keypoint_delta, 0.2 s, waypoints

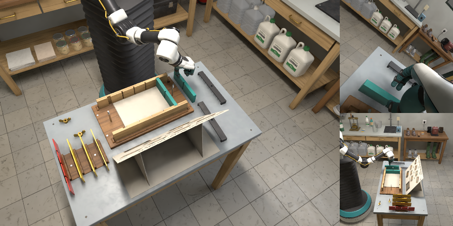R 96 880 822, 0 100 0, 87 0 49, 28, tips 15 25 124, 23 68 126, 7 68 126, -10 40 66, -21 39 60. Base. Camera 970, 3 83 56, 100 -4 0

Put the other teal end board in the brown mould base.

R499500500504500502496500498t500500500i500501500m500500500r500500500l500500500 B500500500
